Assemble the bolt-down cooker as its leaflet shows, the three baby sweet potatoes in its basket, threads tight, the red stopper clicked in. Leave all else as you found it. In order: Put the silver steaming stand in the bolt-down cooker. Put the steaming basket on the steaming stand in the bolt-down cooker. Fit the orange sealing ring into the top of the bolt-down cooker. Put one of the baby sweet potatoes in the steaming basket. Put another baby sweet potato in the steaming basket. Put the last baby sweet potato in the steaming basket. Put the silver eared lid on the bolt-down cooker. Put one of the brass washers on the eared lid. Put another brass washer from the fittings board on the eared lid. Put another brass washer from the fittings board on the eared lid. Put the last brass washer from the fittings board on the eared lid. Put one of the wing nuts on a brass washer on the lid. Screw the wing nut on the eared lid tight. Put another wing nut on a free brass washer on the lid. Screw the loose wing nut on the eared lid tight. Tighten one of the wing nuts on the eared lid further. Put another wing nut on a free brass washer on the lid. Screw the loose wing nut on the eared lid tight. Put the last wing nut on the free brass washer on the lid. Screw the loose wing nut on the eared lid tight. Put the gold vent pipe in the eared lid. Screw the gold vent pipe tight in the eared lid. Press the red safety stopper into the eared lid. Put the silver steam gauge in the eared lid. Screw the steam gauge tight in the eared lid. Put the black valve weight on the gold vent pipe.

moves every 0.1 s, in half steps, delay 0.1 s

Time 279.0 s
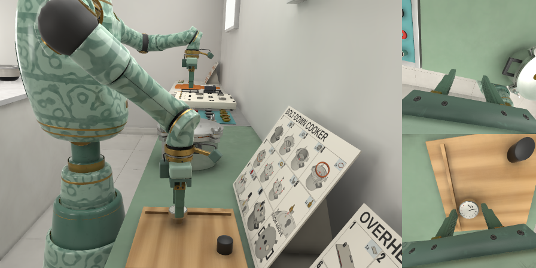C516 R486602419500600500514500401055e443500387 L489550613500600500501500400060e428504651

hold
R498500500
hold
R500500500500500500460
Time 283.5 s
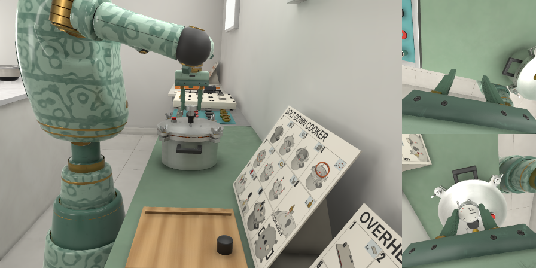C516 R492559515500600500400500497044e492506443 L489551613500600500501500400060e428505651

R498536498
R500524498
hold
hold
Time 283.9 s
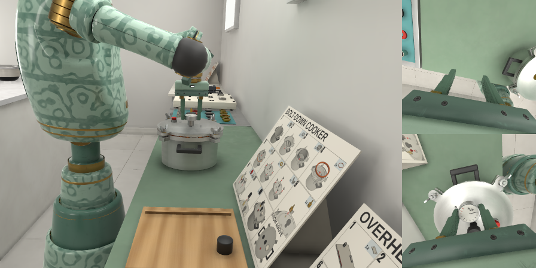C516 R492568515500600500400500496044e490512443 L489550613500600500501500400060e428505651

hold
R500504500500526500500
R500506500500556500500e500500502
R500504498500582500500
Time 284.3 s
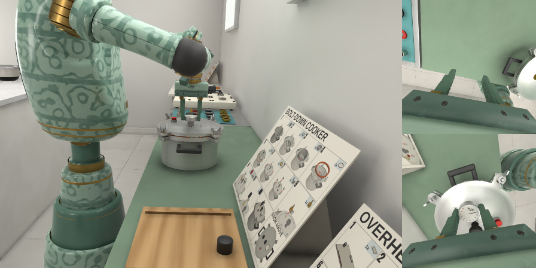C516 R491568515500600500401500511044e490512443 L489550613500600500501500400060e428505651

R500504498500602500500
R500504498500610500500
R500504498500612500500
R500504498500612500500
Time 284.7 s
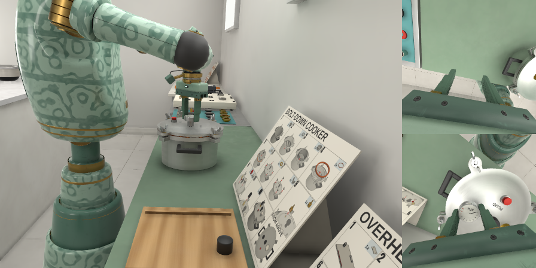C516 R491568515500600500436500577044e491508443 L489551613500600500501500400060e428505651

R500504498500610500500
R500504498500612500500e504488502
R500504498500612500500
R500504498500612500500
